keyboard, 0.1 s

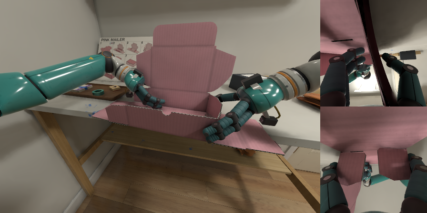R 125 157 248, -78 58 23, -28 0 -96, 126, tips 0 -88 137, 12 81 143, -12 86 139. L 7 158 362, 83 51 -21, 32 -13 94, 39, tips 0 28 145, 12 -29 147, -12 -27 146. Base. Head 12 28. Camera 988, 0 47 88, 100 0 0

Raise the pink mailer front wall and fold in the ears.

R> thumb 0 6 3 index 0 -2 2 middle 0 -3 2 L> z12
